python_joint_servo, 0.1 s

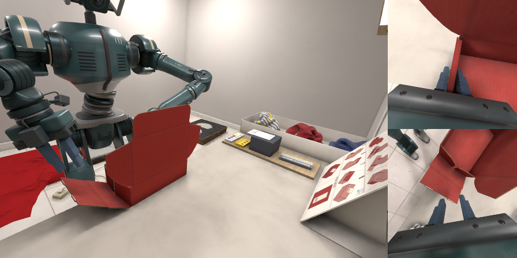R joints 54 63 -57 116 -99 79 -95, 430 -229 967, 15 28 -95, 58 75 32, 34. L joints 73 28 -115 112 -150 81 -78, 428 117 823, 53 15 -84, 3 -99 -16, 18. Torso joints 439. Base. Camera 889 -302 1223, -63 69 -37, 72 69 7
right.servo_j([0.944, 1.091, -0.992, 2.025, -1.736, 1.378, -1.656])
right.gripper.move(0.034)
left.servo_j([1.269, 0.487, -2.002, 1.952, -2.619, 1.411, -1.369])
left.gripper.move(0.018)
torso.move(0.439)
base.move(0.000, 0.000, 0.000)

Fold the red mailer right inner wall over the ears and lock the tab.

right.servo_j([0.913, 1.147, -0.974, 1.993, -1.687, 1.314, -1.900])
left.servo_j([1.260, 0.468, -2.013, 1.933, -2.633, 1.431, -1.362])
left.gripper.move(0.015)
